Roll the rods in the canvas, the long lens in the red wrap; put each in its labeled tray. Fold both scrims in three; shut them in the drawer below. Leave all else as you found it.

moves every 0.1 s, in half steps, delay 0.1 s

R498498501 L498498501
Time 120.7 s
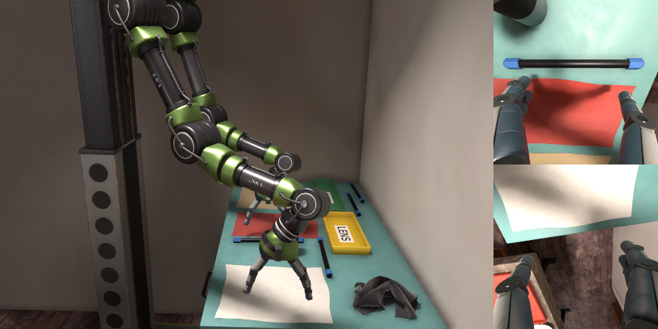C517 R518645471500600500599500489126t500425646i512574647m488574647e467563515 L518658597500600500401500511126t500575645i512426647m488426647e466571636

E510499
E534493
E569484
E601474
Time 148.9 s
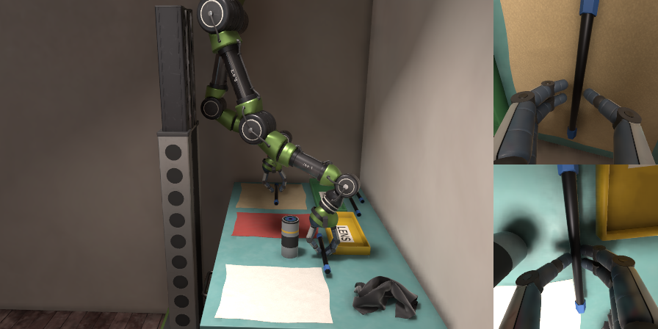C517 R562663560504600500600496494010t500487644i512514646m488514646e504572594 L534662705519598499402519506024t500521645i512480646m488480646e461572721

R492442568498500484500 L525434493499500490500i500500501m500500501
R491456590499500482500 L546442486499500492500
R491462606501500482500 L567446481499500492500
R487468617501500482500 L584452476499500492500
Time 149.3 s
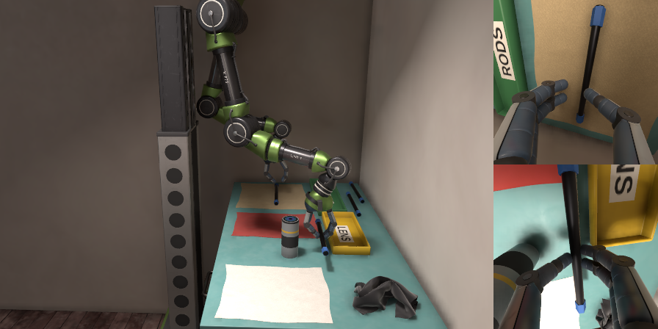C517 R562654572514599498599486494010t500487644i512514646m488514646e491575601 L539651704524597499403524506024t500521646i512480647m488480647e462572721

R485470621501500482500 L595456471499500490500
R481474620501500482500 L604460468499500490500
R479476618501500482500 L606464467499500490500
R474478609502500486500 L604468466499500490500
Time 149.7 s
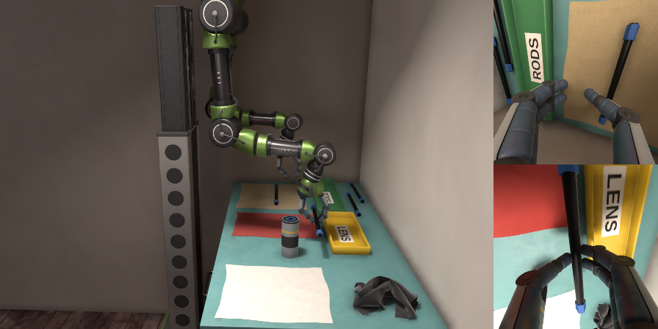C517 R560649592524597498597476494010t500487644i512514646m488514646e478576606 L556644699530596498405530506024t500521646i512480647m488480647e475575718

R469478603502500488500 L600472464499500492500
R458480597501500490500 L598476464
R448480596501500490500 L600480462500500500500
R438480594501500492500 L605480458499500504500
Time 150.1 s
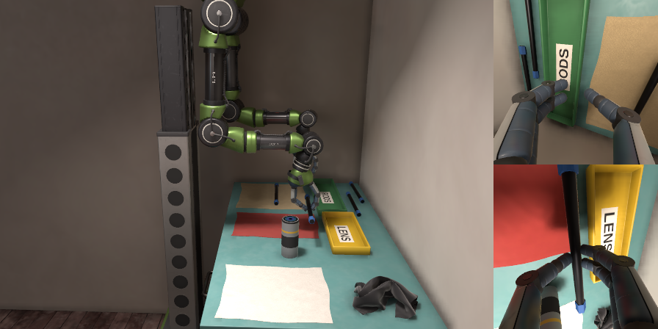C517 R555646609530595497595469494010t500487644i512514646m488514646e467575604 L573640693533594498406533506024t500521646i512480647m488480647e490576714

R434480594501500492500 L612480453
R430482593501498492500 L614482450499500504500
R430484593501498492500 L614484450499500504500
R432486591501500492500 L608484453499500506500
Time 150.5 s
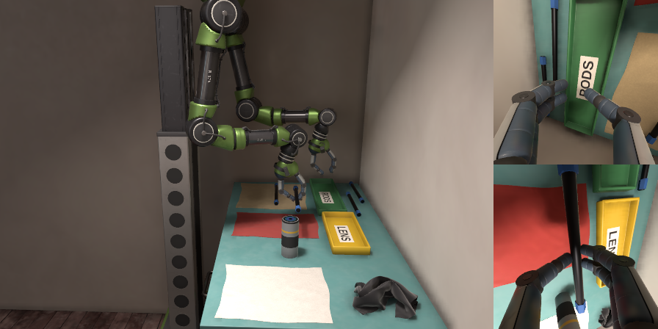C517 R544642625535594497593465495010t500487644i512514646m488514646e459573598 L592637685531595498405531506024t500521646i512480647m488480647e512572708

R434486594501500492500t500519491i500483492m500482492 L599484456
R442488595501500492500 L586486462499500504500
R450490598501500492500 L569490467499500504500
R462492598503500492500 L548492479499500504500
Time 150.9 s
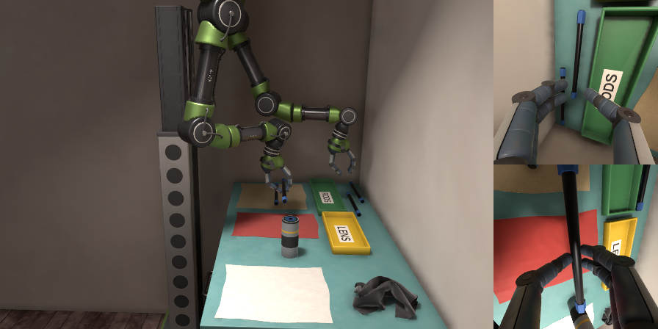C517 R534640641540592496592460495010t500487644i512514646m488514646e460572589 L609635678528596498404528505024t500521646i512480647m488480647e530564702

R471492601503500494500 L528494486499500504500
R481492604
R485492607501498496500
R487492607
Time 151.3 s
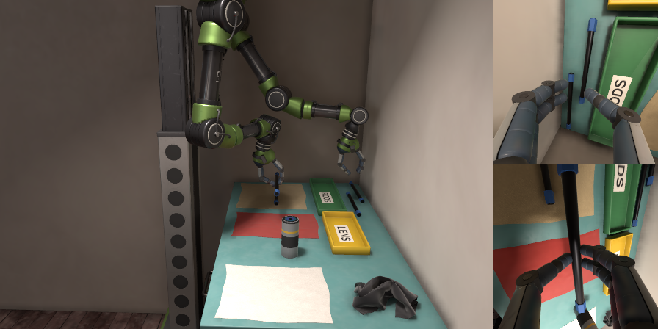C517 R530639658543590497590457494010t500487644i512514646m488514646e469574592 L614634675526597498404526505024t500521646i512480647m488480647e535560700

R489492607 L498498502
R491492608500500498500
R493492608
R492494610501500496500
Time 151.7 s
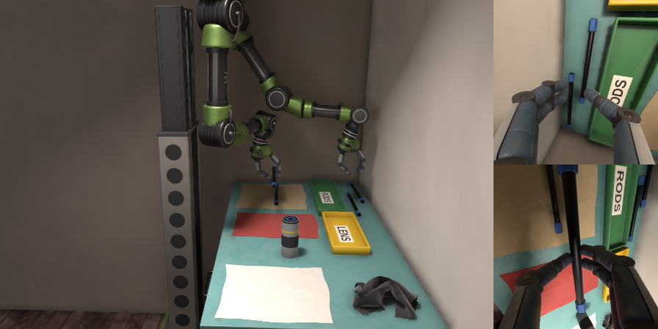C517 R528638676545589497589455495010t500487644i512514646m488514646e478576603 L614634675526597498404526505024t500521646i512480647m488480647e535560700

R494494612
R496496613
R499496609502500498500
R499496591
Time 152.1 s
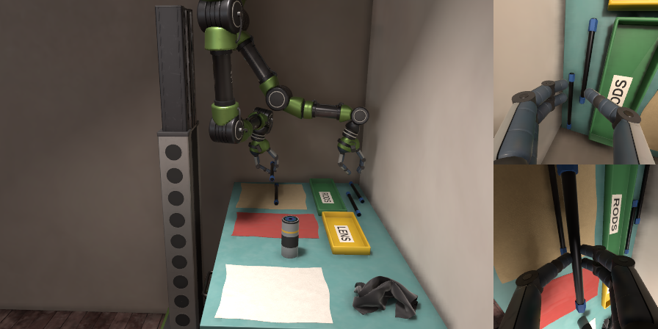C517 R528637694546589496588454495010t500487644i512514646m488514646e485575618 L614634675526597498404526505024t500521646i512480647m488480647e535560700

R500496569
R499498538
hold
hold
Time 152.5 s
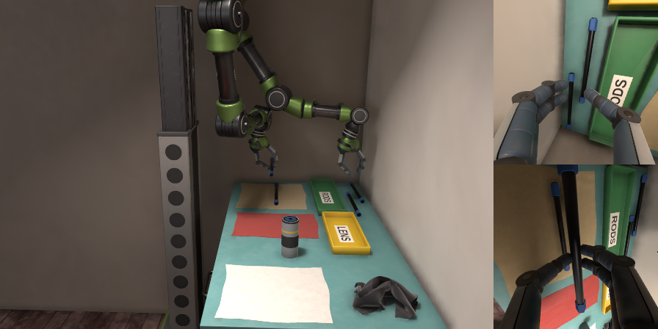C517 R528637706547588497588453494010t500487644i512514646m488514646e487573626 L614634675526597498404526505024t500521646i512480647m488480647e535560700

hold
hold
R498498500
hold
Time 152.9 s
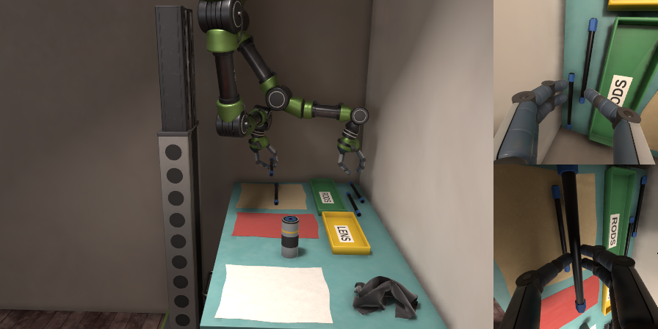C517 R528637706546589497588453494010t500487644i512514646m488514646e487573626 L614634675526597498404526505024t500521646i512480647m488480647e535560700

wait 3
R498508498e500508500 L496506499e502508498
R498522498e500524500 L496522499e502524498
R498542498e500540500 L496542499e502540498
R498558500e500550502 L498558500e504548499
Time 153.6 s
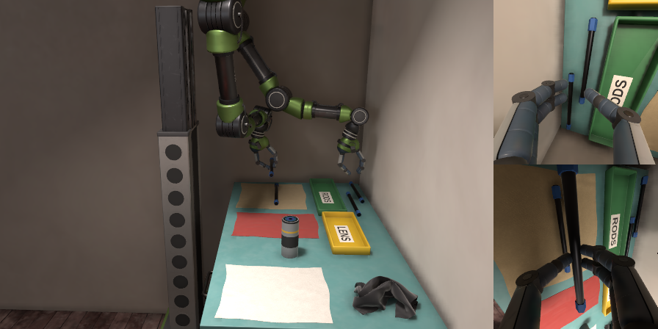C517 R528639706546589497588453494010t500487644i512514646m488514646e487576626 L614636675526597498404526505024t500521646i512480647m488480647e535564700

R498564500e500554502 L498562498e504550499
R498560500500500498500e500554502 L500560498e504550499
R498554500e500554500 L498552498e502552498
R498552498e500554500 L498550500e502552498
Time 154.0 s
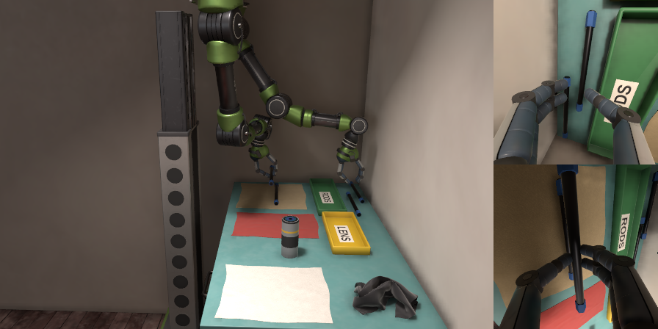C517 R528649706547588497588453494010t500487644i512514646m488514646e487585626 L614647675526597498403526505024t500521646i512480647m488480647e536572700

R498548500e500554500 L496548499e500552500
R498538500t500518492i500482492m500482491e500554500 L498540500e500554500
R498522500e500538500 Le500538500
hold
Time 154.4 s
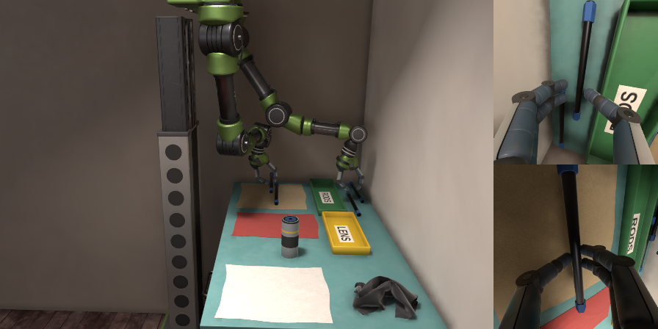C517 R528657706547588497588453494010t500487644i512514646m488513646e487594626 L614655675526597498403526505024t500521646i512480647m488480647e535581700

hold
hold
R496508499 L498508498
R496514499 L503516496502500502500
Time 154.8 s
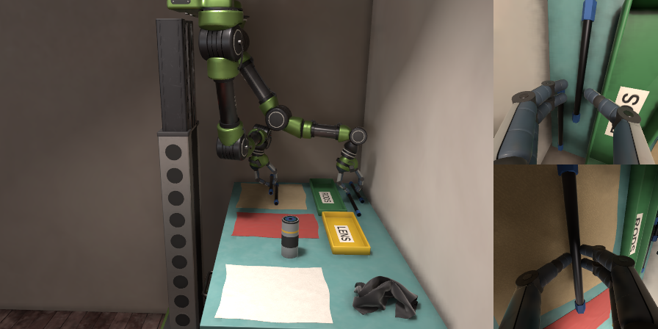C517 R528658706547588497588453494010t500487644i512514646m488513646e487594626 L614655675526597498404526505024t500521646i512480647m488480647e535582700

R496526499500498500500 L507530495501500506500
R496534499 L511538493501500508500
R498536500 L507540493501500508500
R498530500500498500500 L503536496501500506500
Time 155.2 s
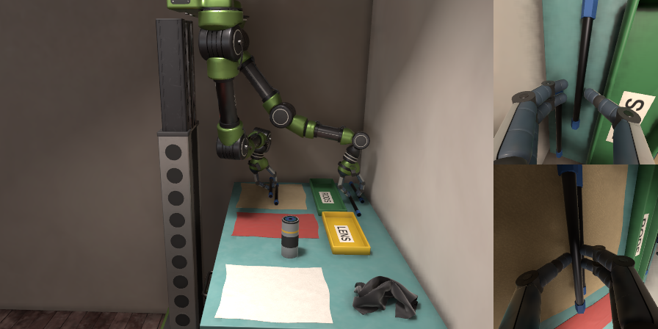C517 R528663706547588497588453495010t500487644i512514646m488513646e487594626 L616662674522598499403522506024t500521646i512480647m488480647e542577698

R498524500 L498532498
R496518499 L498526500502500502500
R496512499 L498518500
L498510500500500502500
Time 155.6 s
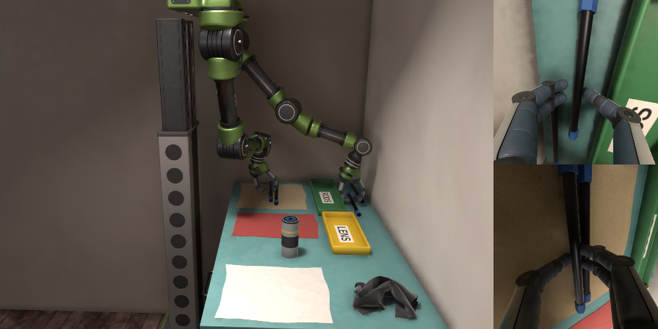C517 R528667706547588498588453496010t500487644i512514646m488513646e487594627 L616667674520598499402520506024t500521646i512480647m488480647e547573697

R498502500
hold
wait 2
Rt500510496i500491496m500491496
Rt500501500i500499500m500499500 L498500498
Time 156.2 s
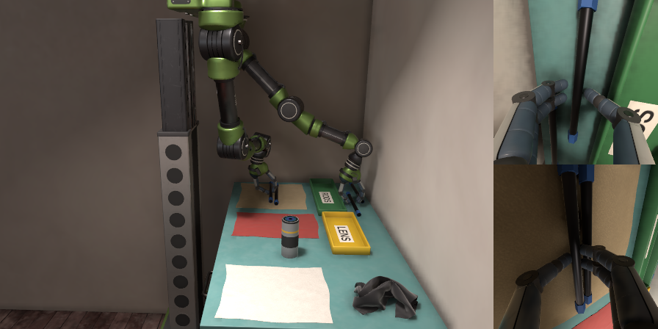C517 R528667706547588498588453496010t500487644i512514646m488513646e487594627 L616667674519598499402519506024t500521646i512480647m488480647e548572697

Rt500498500i500501500m500501500 L498502498
Rt500498500i500503500m500503500 L498504498
L498504500
Rt500499500 L496504499
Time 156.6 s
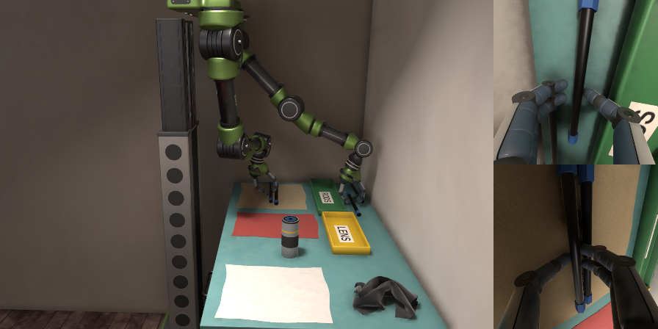C517 R528667706547588498588453496015t500484645i512516646m488516646e487594627 L616668674519598499402519506024t500521646i512480647m488480647e549570696

Rt500498500 L498504500
Rt500497500i500501500m500501500 L496506499
Rm500501500 L498506500
Rt500498501i500501501 L498498500
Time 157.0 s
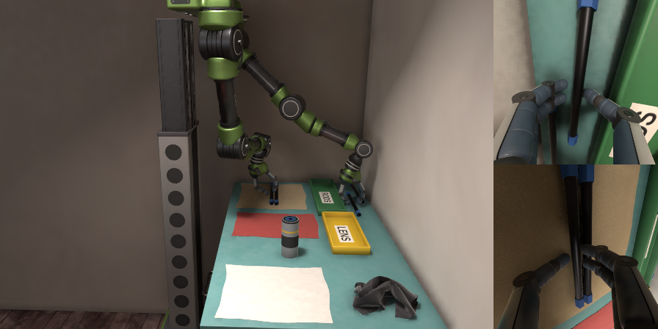C517 R527667706547588498588453496018t500482645i512517646m488517646e487594627 L616668674519598499402519506023t500520645i512480647m488480647e550569696

Rm500501501
Ri500501500
hold
Lt500501500
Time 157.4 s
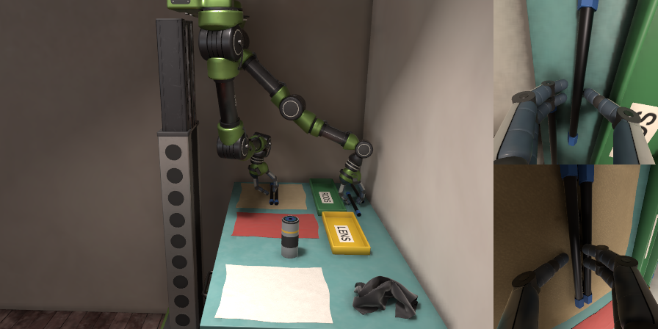C517 R528667706547588498588453496021t500481646i512518647m488518647e487594627 L616668674519598499402519506024t500521645i512480647m488480647e549570696

hold
Lt500495500i500506500m500506500
Rt500499500 L496500499
Li500506499m500506499
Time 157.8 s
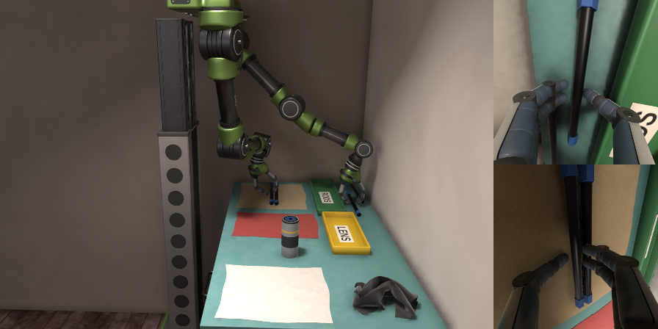C517 R528667706547588498588453496021t500481646i512518646m488518647e487594627 L616669674519598499402519506017t500518645i512484647m488483647e549570696

L496502501t500495500i500506500m500506500
Lt500495500i500506500m500506500
Lt500499500i500501500m500501500
L496502499t500495497i500505497m500504497
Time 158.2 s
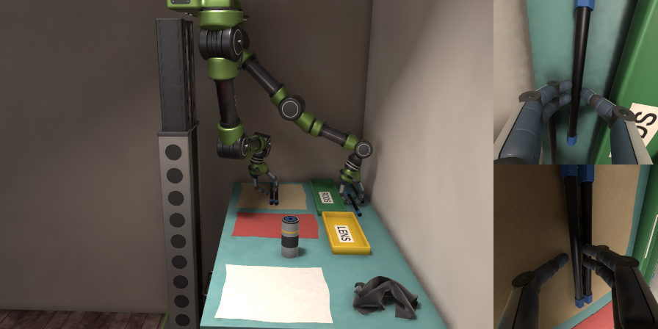C517 R528667706547588498588453496021t500481645i512518646m488518647e487594627 L616668674519598499402519506012t500515646i512486648m488487648e549570696

Lt500489495i500509496m500509496
Lt500486494i500512495m500512495
Li500512495
Rt500499500
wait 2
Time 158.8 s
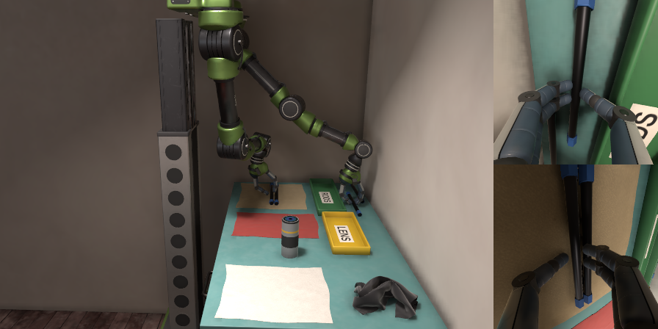C517 R528667706547588498588453496021t500481645i512518646m488518647e487594627 L616669674519598499402519506010t500514645i512487646m488487646e549570696

R492484497t500489500i500508500m500509499 L496498501
R487468494500502500500t500483500i500512500m500512499 L496496501
R482454485t500486500m500511500 L496492501
R484448473t500496500 L496488499500500498500
R489452452500502502500 L496484499
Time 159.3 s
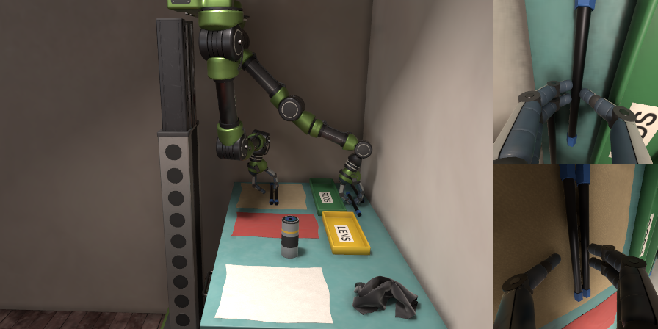C517 R526662705547588498588453495046t500466645i512529646m488529646e486595624 L615668674519598499402519506010t500514645i512487646m488487646e548572697

R497458435 L496484499
R502468413 L498484498
R506474400500500502500t500501500 L496484499500500498500
R508478388 L496484499
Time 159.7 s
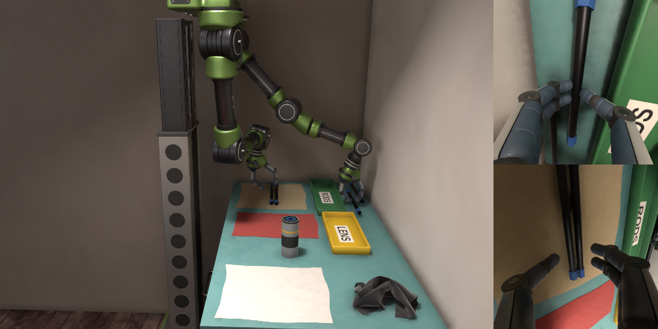C517 R525655694546589497589454495046t500468645i512530646m488530647e482597612 L615666674520598499402520506010t500514645i512487646m488487646e545574697

R509482380500500502500 L496484499501500496500
R509486378 L496484499
R509490378500500502500 L496484499499500496500
R510492384 L496484501499500496500
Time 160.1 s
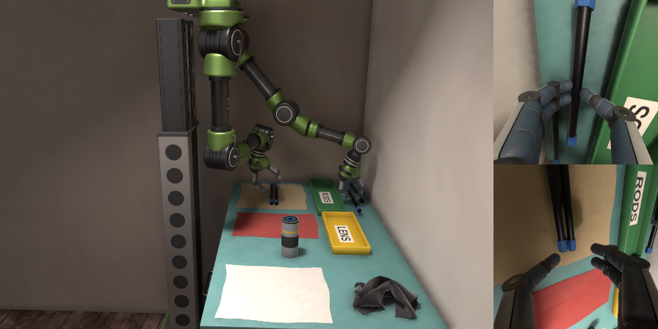C517 R527652674544590498589456495045t500468645i512530646m488530647e475596597 L615664674521598499402521506010t500514645i512487646m488487646e542577698

R510496388 L496486501
R509498394498502502500 L498486502501500496500
R509500396 L498484502501500496500
R508500398 L496486501501500496500
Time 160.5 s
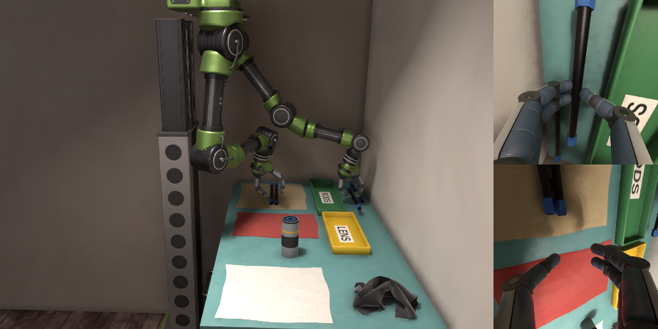C517 R529652655543590498590457494045t500468645i512530646m488530647e464594588 L615661674523597499403524506010t500514645i512487646m488487646e539579699

R509500396500500502500 L496486501
R511498396 L496484501499500496500
R511498396 L496484501
R511498396498500502500 L495484503499500496500
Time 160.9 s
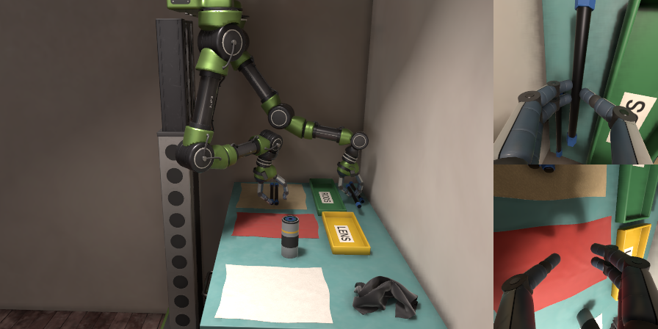C517 R531652637542591499591458494045t500468645i512530646m488530647e452591587 L615659674525597499403526506010t500514645i512487646m488487646e537581700

R510498400 L495486503501500496500
R508500418 L497488504
R506500440 L498492502
R503500466
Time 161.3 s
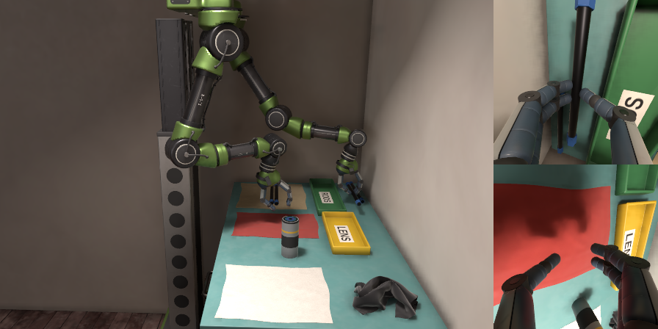C517 R533652621541591499591459495045t500468645i512530646m488530647e444589594 L614657675527596499404527506010t500514645i512487646m488487646e535582700

hold
hold
hold
hold
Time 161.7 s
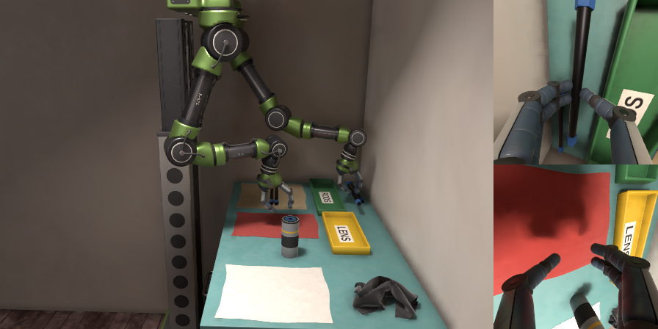C517 R533652618541591498591459495045t500468645i512530646m488530647e443589595 L614657675527596499404527506010t500514645i512487646m488487646e535582700

L483494506499500496500
L466492513499500494500
L438488523499500492500
L417484533500500488500
R498498500 L399484540498500486500
